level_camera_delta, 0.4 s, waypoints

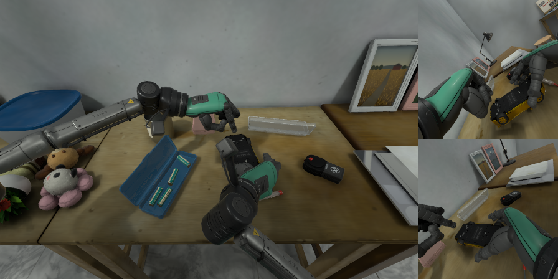R 88 362 316, -16 53 83, 98 0 20, 96, tips 15 -9 124, 21 102 125, 4 103 125, -12 104 122, -28 102 103. L 55 307 383, 59 80 6, -80 59 -5, 0, tips 21 -44 80, 17 -48 125, 6 -44 74, -10 -40 66, -22 -39 60. Base. Head 5 25. Camera 416, -2 67 74, 100 2 0

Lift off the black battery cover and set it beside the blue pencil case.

R500516506500500500500t500501500i500501500m500500500r500500499l500500501 L500500500t500501500i500500500m500500500r500500500l500500501 B500500500 E499500
